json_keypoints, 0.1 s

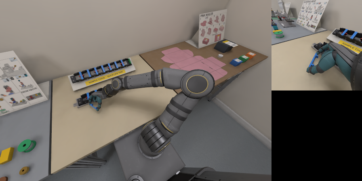R 355 212 893, -29 56 -77, 89 46 1, 35, tips 13 6 105, 13 70 105, 5 38 53. Base. Head -27 52. Camera 7 123 1375, 55 -28 -78, -46 -89 0
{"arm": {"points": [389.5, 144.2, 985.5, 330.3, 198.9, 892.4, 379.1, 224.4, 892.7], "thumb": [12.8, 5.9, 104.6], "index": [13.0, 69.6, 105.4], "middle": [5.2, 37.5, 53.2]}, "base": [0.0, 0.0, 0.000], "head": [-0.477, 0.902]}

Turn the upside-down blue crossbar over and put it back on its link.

{"arm": {"points": [389.9, 144.1, 968.4, 331.0, 207.7, 883.1, 365.7, 227.4, 883.1], "thumb": [13.9, 17.7, 103.6], "index": [13.8, 58.5, 104.6], "middle": [5.3, 37.6, 53.2]}, "base": [0.0, -0.1, 0.000]}
